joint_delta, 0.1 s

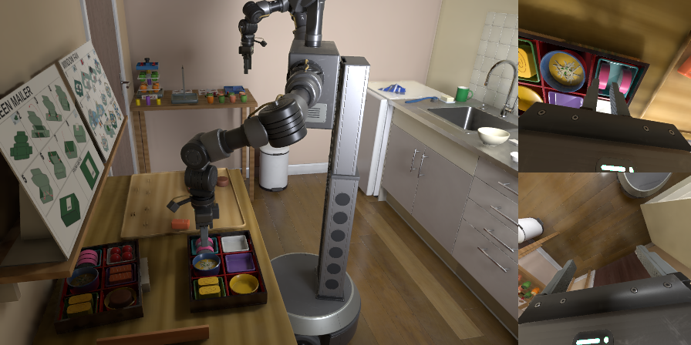R joints -9 127 12 123 -69 30 135, 365 -482 348, 0 0 -100, 0 100 0, 110. L joints 91 87 -114 96 -67 -2 -63, 336 626 66, 0 0 -100, 30 -95 0, 21. Torso joints 819. Base. Camera 79 1567 753, 9 -90 -43, -99 -11 2

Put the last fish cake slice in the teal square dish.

R497501500497501500499500 L520469504571473481643500
